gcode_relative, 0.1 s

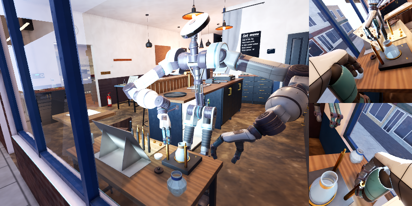R 565 85 880, 4 4 -100, 81 59 5, 5, tips 22 44 154, 34 69 155, 9 71 155. L 568 432 892, 13 -23 -96, -47 84 -26, 68, tips 21 -14 153, 34 -102 155, 9 -102 154. Base. Camera 1310 658 1338, -73 -65 -22, -65 76 -6

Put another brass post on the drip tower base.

T1 G91 G1 X0.0 Y0.0 Z0.0 A0.2 B-0.1 C0.2 S6.2
T1 M100 (middle) -0.7 1.6 0.1
T2 G91 G1 X0.0 Y0.0 Z0.0 A0.0 B0.0 C0.0 S67.9
